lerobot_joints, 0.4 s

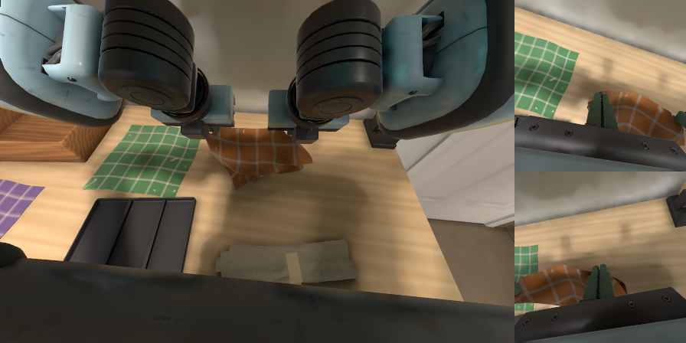R joints 131 23 -86 119 69 -94 91, 496 -43 177, 55 3 -84, 6 -100 1, 2. L joints 132 36 -85 127 71 -96 93, 487 121 181, 54 3 -84, 6 -100 1, 2. Torso joints 342. Base. Head 5 55. Camera 207 6 432, 57 5 -82, 9 -100 0
{"right_j1.pos": 131.5, "right_j2.pos": 23.3, "right_j3.pos": -85.7, "right_j4.pos": 119.3, "right_j5.pos": 68.6, "right_j6.pos": -94.3, "right_j7.pos": 91.0, "right_grip.pos": 2, "left_j1.pos": 131.6, "left_j2.pos": 35.8, "left_j3.pos": -84.5, "left_j4.pos": 127.2, "left_j5.pos": 70.6, "left_j6.pos": -96.0, "left_j7.pos": 92.6, "left_grip.pos": 2, "t1.pos": 342.0, "forward.pos": 0.0, "left.pos": 0.0, "turn_left.pos": 0.0, "pan.pos": 5.0, "tilt.pos": 55.0}

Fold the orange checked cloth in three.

{"right_j1.pos": 129.1, "right_j2.pos": 22.3, "right_j3.pos": -88.2, "right_j4.pos": 110.5, "right_j5.pos": 68.9, "right_j6.pos": -89.8, "right_j7.pos": 84.5, "right_grip.pos": 0, "left_j1.pos": 129.5, "left_j2.pos": 35.6, "left_j3.pos": -87.8, "left_j4.pos": 119.1, "left_j5.pos": 70.3, "left_j6.pos": -90.4, "left_j7.pos": 85.9, "left_grip.pos": 0, "t1.pos": 337.6, "forward.pos": 0.1, "left.pos": 0.1, "turn_left.pos": 0.0, "pan.pos": 5.0, "tilt.pos": 55.0}
